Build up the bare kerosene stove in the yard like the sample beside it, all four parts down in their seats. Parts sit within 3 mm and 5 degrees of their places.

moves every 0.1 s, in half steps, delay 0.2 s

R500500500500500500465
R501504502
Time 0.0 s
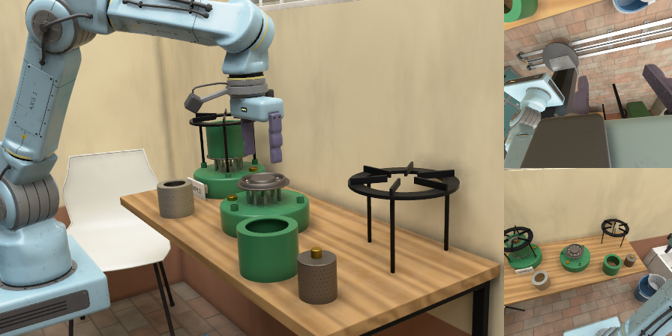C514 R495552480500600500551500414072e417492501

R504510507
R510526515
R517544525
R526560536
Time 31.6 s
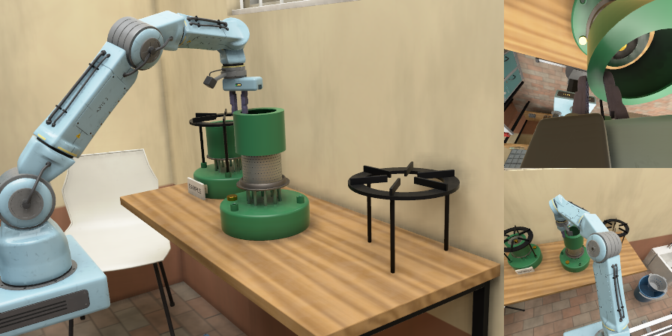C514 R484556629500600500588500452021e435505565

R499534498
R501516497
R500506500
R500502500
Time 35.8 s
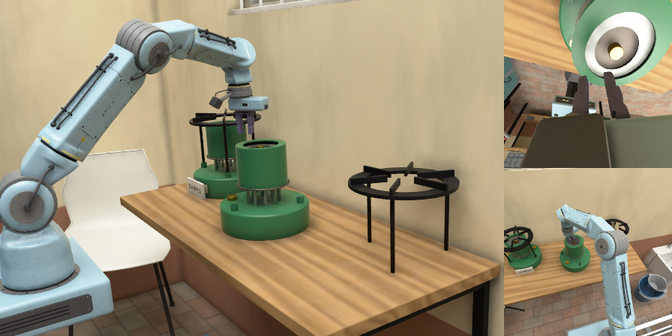C514 R488569622500600500587500451022e441506557

B500453500
B500462500
B500476500
hold
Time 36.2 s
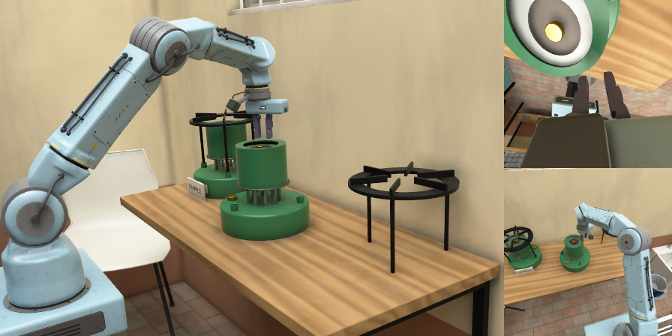C514 R499569604500600500587500451022e453506537

hold
hold
hold
hold
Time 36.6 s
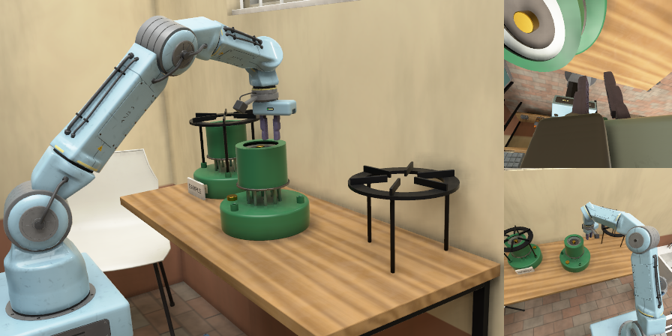C514 R503569597500600500587500451022e456506532

hold
R506500495500504500500
R516502487501508497500
R534506475503516496500
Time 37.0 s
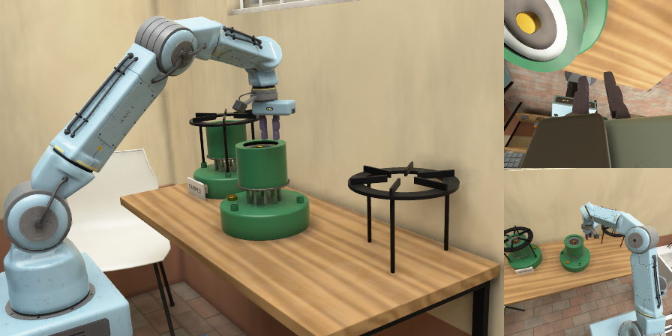C514 R503569597500600500587500451022e456506532

R549508465503524494500
R561508457505528493500
R563508453505532493500
R566510449505534493500
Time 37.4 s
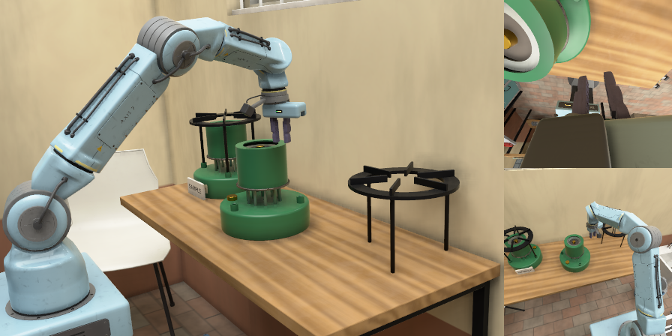C514 R510570592503600501581498441022e457507530

R567510451504532491500
R567508451504532491500
R565508452505532493500
R565508452505532493500
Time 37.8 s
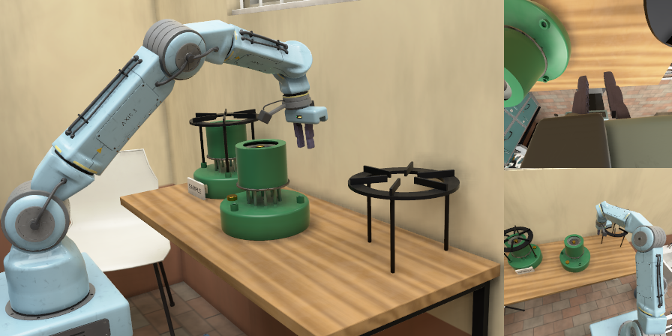C514 R526572580510599504562496421022e461508525

R567510451504532491500
R565510452504532491500
R566508449504534491500e527526483
R566508449505534493500e528528485
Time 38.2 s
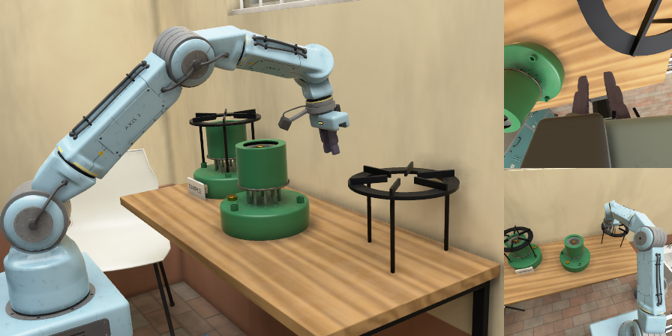C514 R539574571516599504543497410022e465512522

R564510450505532493500e527528491
R556508460503526492500e522526495
R544506468502520495500
R527502479503514496500
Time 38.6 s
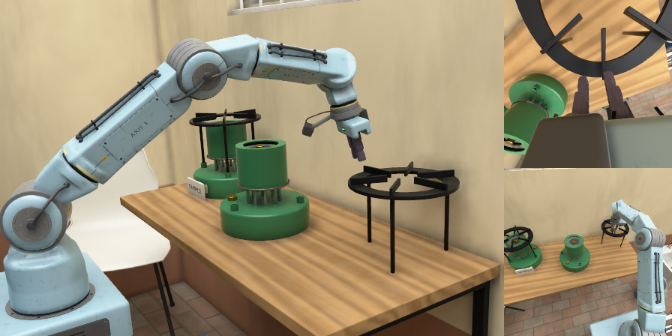C514 R555576559523597503516499401022e471518519

R512502489501508497500
R505500497
hold
hold
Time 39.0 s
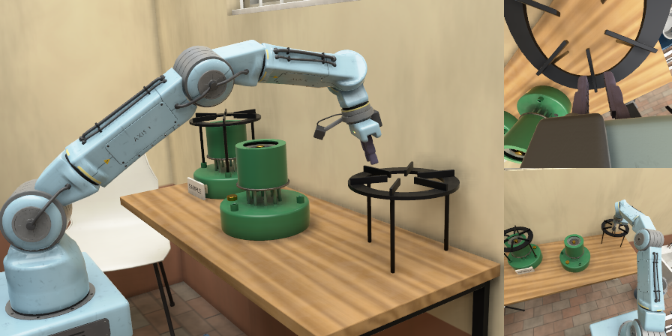C514 R561577555526597501507499400022e474521519

hold
hold
R504504500
R513510500
R529520503503500501500
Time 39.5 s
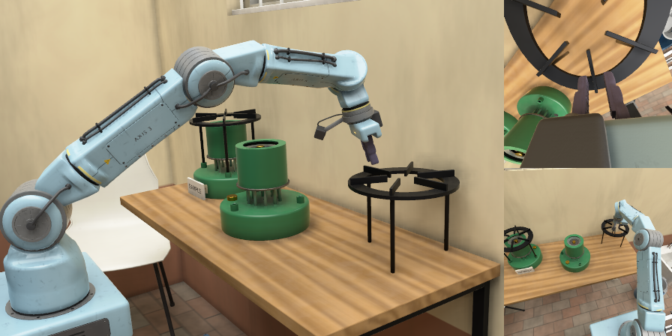C514 R561577555526596501507499400022e474522519

R536530504
R528536501
R516538501500498500500
R507540501
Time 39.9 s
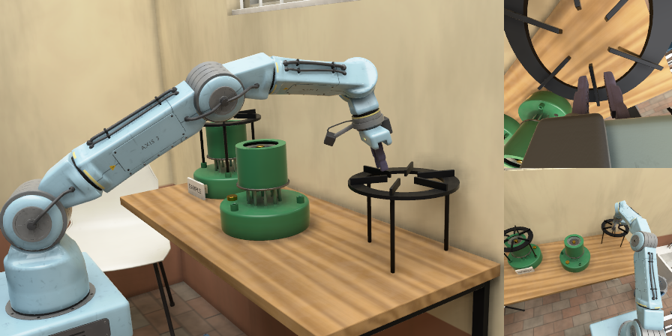C514 R567582556526597502507500400022e479529521

R502538499
R499528498
R500516496
R500508496
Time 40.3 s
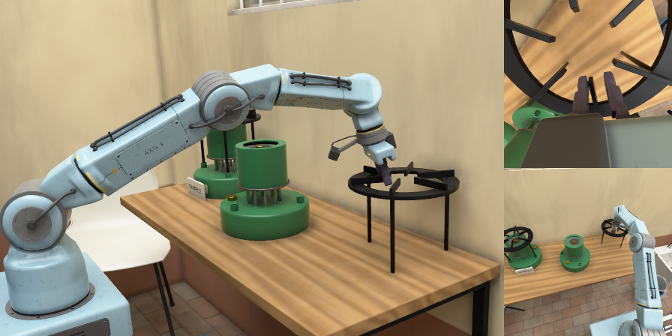C514 R568590556525597502508500400022e481534521

hold
hold
R502500499500500500478
hold
R500500500
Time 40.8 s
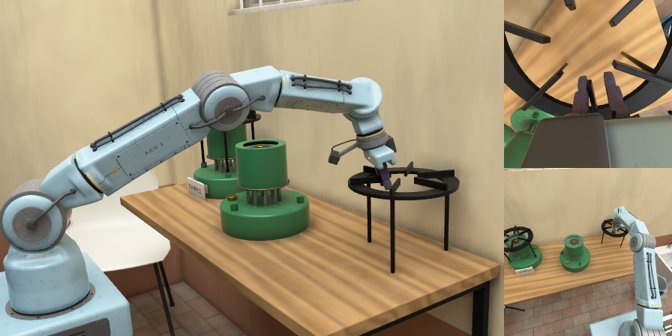C514 R568592555526597502508500400022e481534521

hold
hold
hold
hold
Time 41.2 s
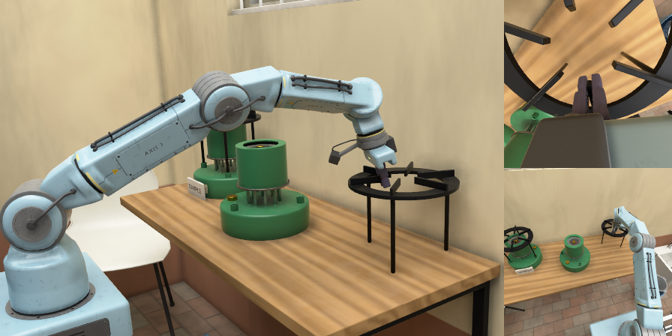C514 R568592555526597502508500400006e481534521

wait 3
R500492500e501494497
R500478500e501480497
R500460500e499464498
R500446500e497452499
R500438500e496448500
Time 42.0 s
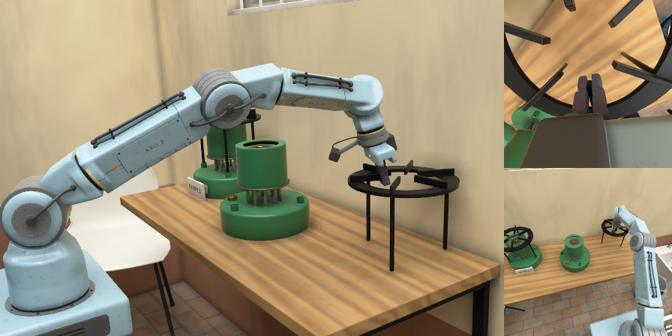C514 R568590555525597502508500400006e482533521

R500442500e496450500
R500448500e497452499
R500458500e497456499
R500456500e498456501
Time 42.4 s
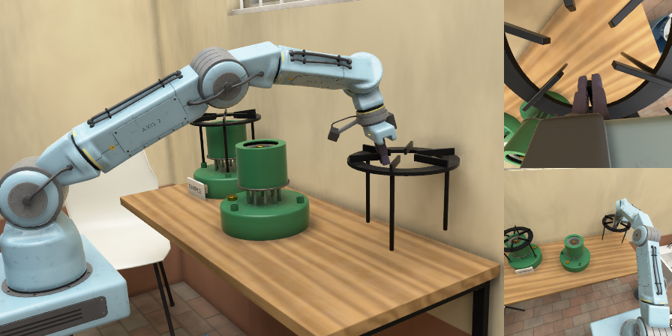C514 R568577555525597502508500400006e481523521

R500458500500500496500e498458501
R500462500e500462500
R500466500e502468499
R500468500e503468501
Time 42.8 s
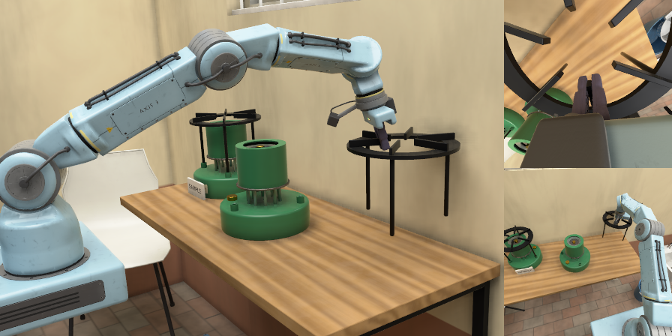C514 R568569555526597502508500400006e481514521

R500468500e503466501
R500472500e502466499
R499484498e504474498
Re502486499
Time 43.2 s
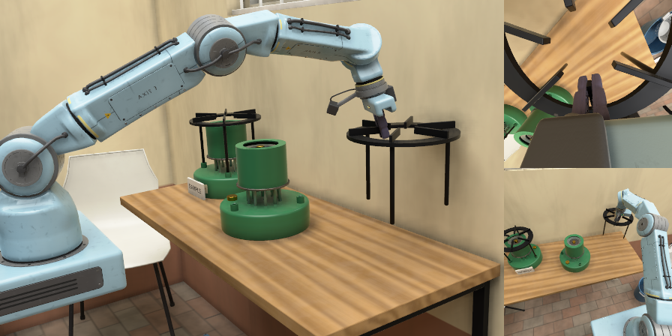C514 R568563555526597502508500400006e481507521

hold
hold
hold
R497492504
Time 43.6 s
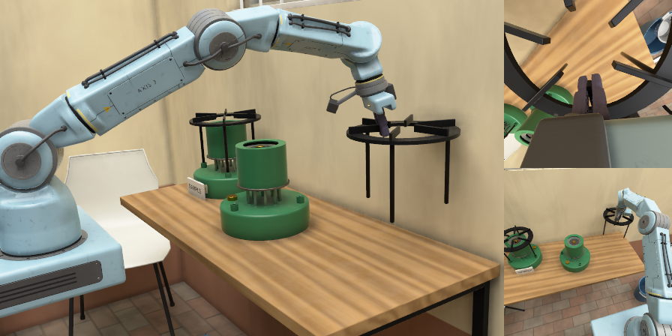C514 R568562555526597502508500400006e481505520

R492488506499502498500
R483480516499504498500
R474472523501504497500
R461460534502506499500
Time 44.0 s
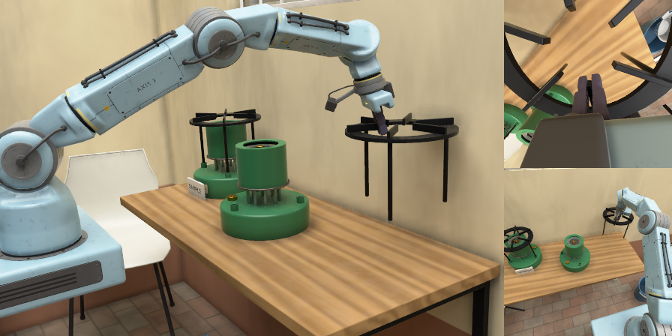C514 R567561556526597502507500400006e480504521

R453452543500508500500
R444444552499508498500
R438438558499510498500
R436436559499512498500
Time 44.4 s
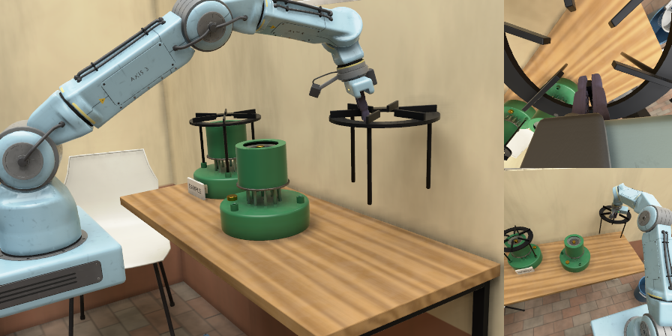C514 R558553564526597501501500400006e475496524

R434438559501510497500
R434440559502510499500
R434436559500510500500
R435442561499510498500e465472528
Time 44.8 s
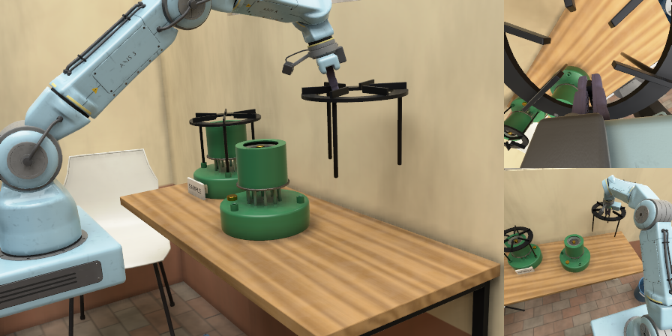C514 R543540577526597499493501400006e465486530

R430446564501510497500e465472528
R426456566501512497500e461478534
R424470570500510500500e460486539
R423484572500510500500
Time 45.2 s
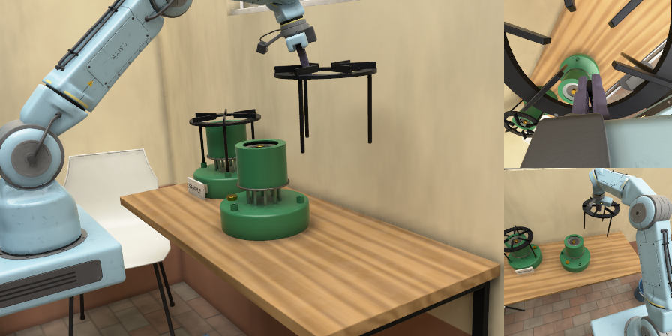C514 R531530589526597496485500401006e456479537

R422492570499510498500
R420494571499510498500
R422496570500510500500
R425496569502510499500
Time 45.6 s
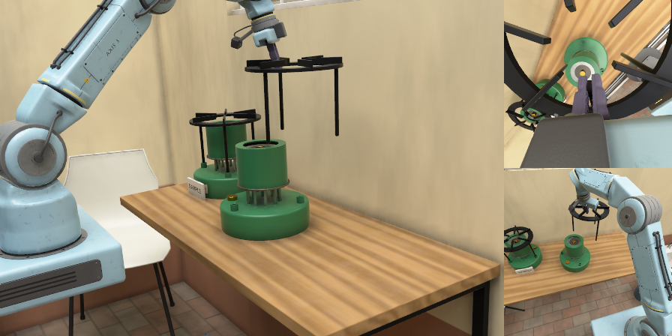C514 R511526606525597494475500403006e447477545

R431500563501510497500
R443516550499506498500
R459536538499504498500
R476558519
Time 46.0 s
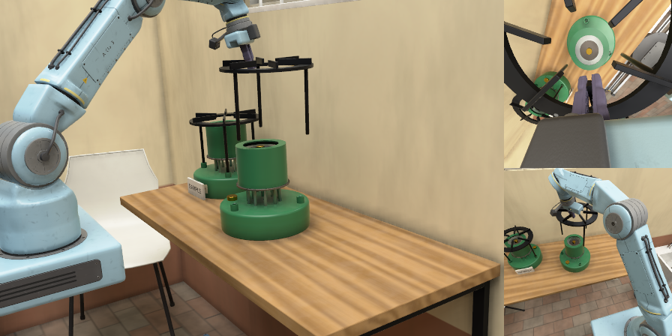C514 R495526620525597492467501405006e440478555

R490572507
R498580501
R499582498e520516503
R497578499e521518505
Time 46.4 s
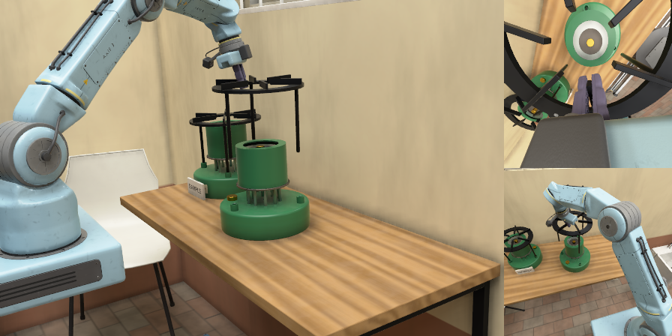C514 R491541625525597492466501406006e439480558

R499570498e515518510
R497558499e508516511
R499542498e506512511
R499522498e504506507
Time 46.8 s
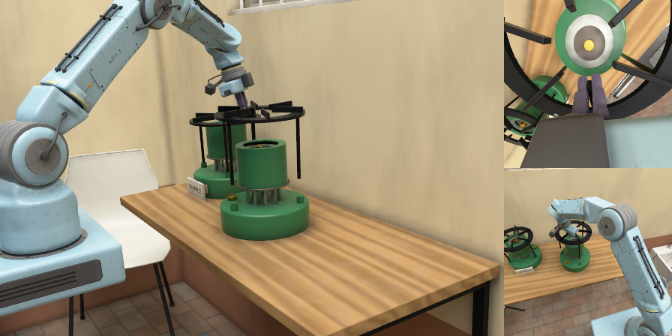C514 R491559625524597492466501406006e443484559

R500508500e500504504
Re499502503
R499496498
hold
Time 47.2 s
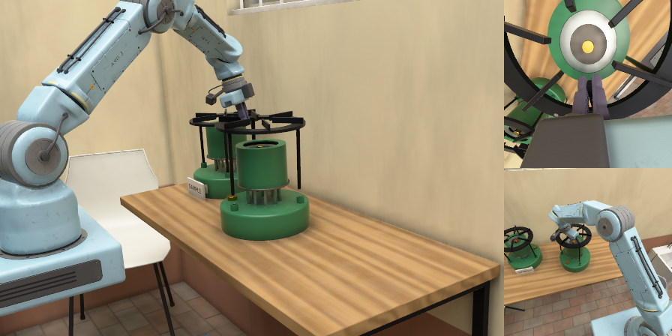C514 R491564625525597492466501406006e444486560

hold
R500496500
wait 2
R500500500
R500504500
R501510497
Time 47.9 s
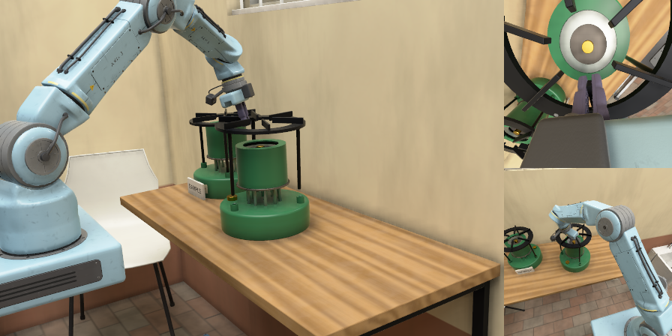C514 R491564624525597492466501406006e444486560

R503512496
R501518497
R499520498
R497520499
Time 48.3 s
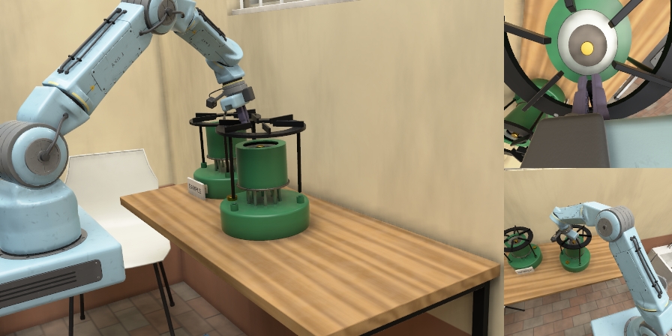C514 R491566624525597492466501406006e444487561

R496520500496500497500
R495518503495500496500
R493514504
R496504502
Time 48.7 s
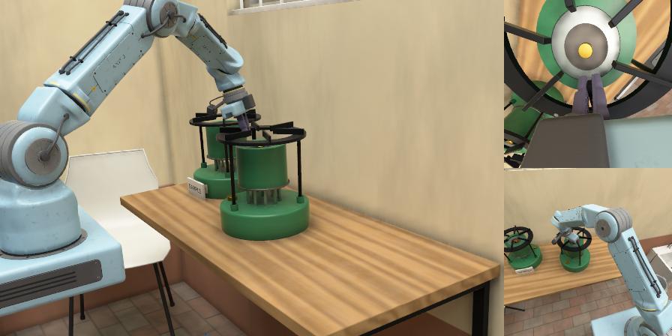C514 R491572624525596491466500406006e445489562

R498498501499500498500
R500498500
hold
hold
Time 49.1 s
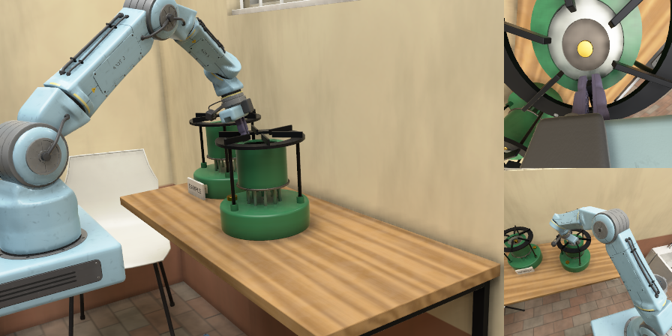C514 R490574625526596490466500406006e444490564

R500500500500500500510
hold
hold
R499502498
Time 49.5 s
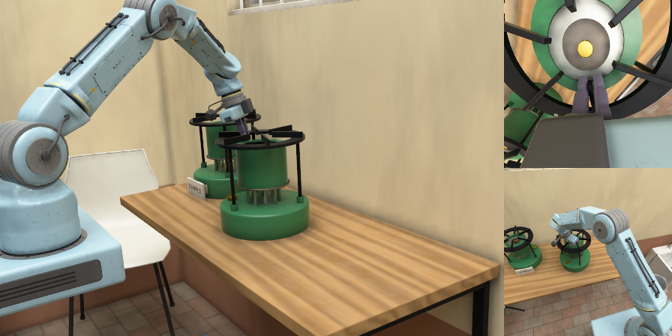C514 R490574625527596490466500406013e444490564

hold
hold
R501496502
R503486505
R503466505
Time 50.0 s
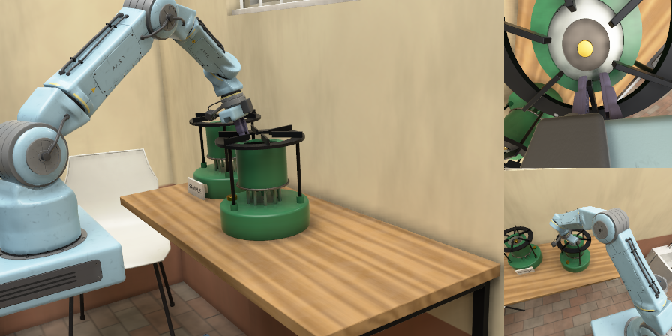C514 R490574625527596490466500406016e444490564

R499450503500500500540
R487442505502500504540
R470446511502500508540
R445460520506500515540
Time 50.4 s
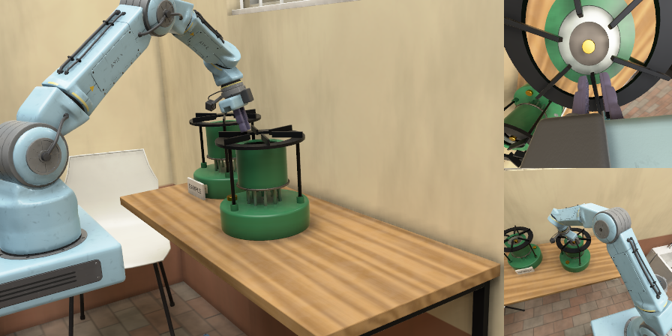C514 R490567625527596490466500406017e443488563

R424476527507500521535
R417486528508500523500
R421486526508500523500
R436488520506500520500
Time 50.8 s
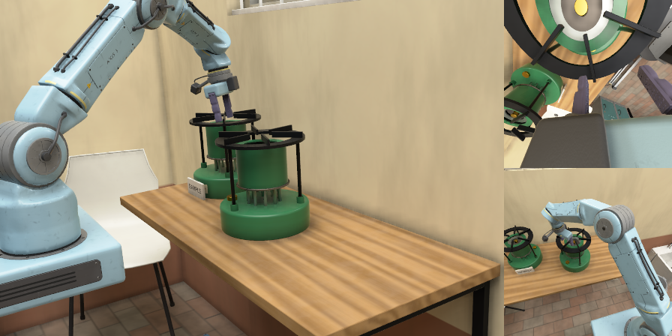C514 R477558630514599494466499406072e440484561

R454492515506500515500
R473496509505500509500
R487498505503500505500
hold
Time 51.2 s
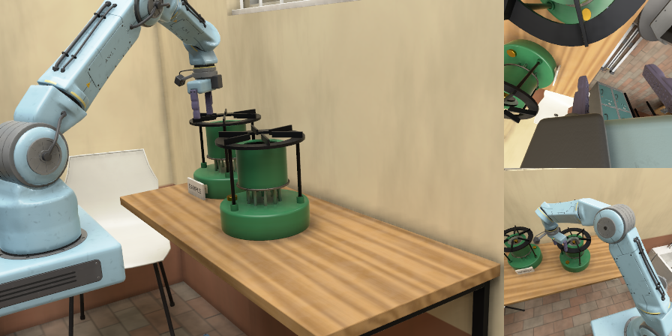C514 R465556634502600499466499406072e438482561

R500500500
hold
hold
hold
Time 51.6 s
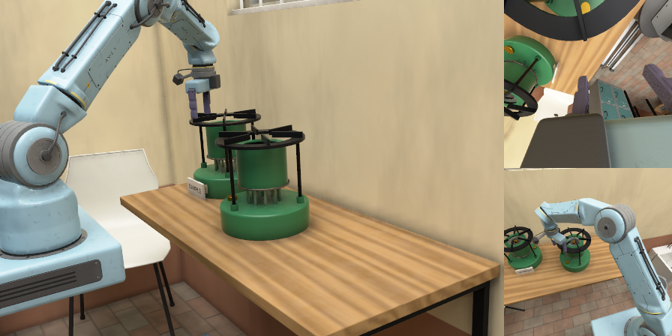C514 R463556635499600500466500406072e438482561

hold
hold
hold
hold
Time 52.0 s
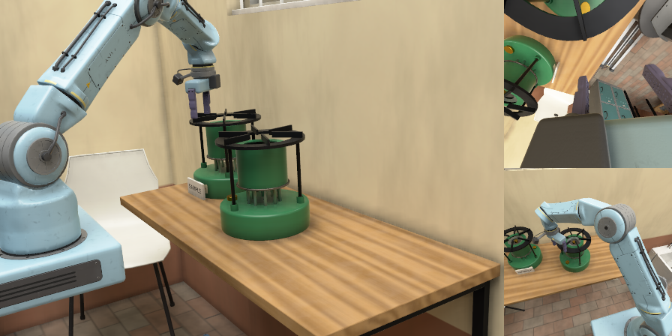C514 R463555634499600500466500406072e438482560

hold
hold
hold
hold
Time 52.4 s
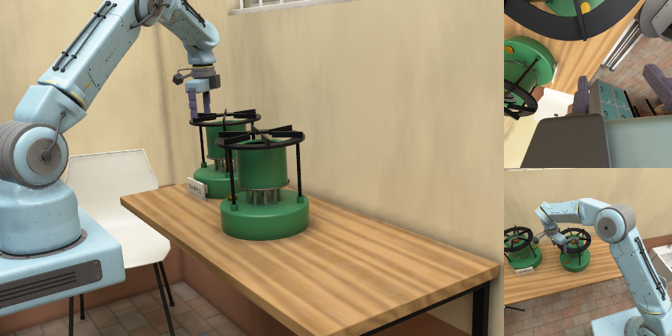C514 R463555634499600500466500406072e438482560

done
